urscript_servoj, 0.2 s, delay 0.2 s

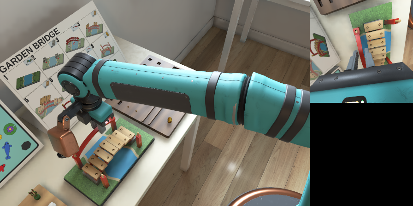R joints 3 9 94 -1 77 -79, 745 -36 116, 0 -1 -100, -97 24 0, 20. Camera 427 311 786, 22 -58 -79, -94 -35 -1
servoj([0.0485, 0.1564, 1.6378, -0.0111, 1.3435, -1.3752])
rq_move(208)

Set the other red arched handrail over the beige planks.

servoj([0.1214, 0.1226, 1.6323, -0.0106, 1.3852, -1.3137])
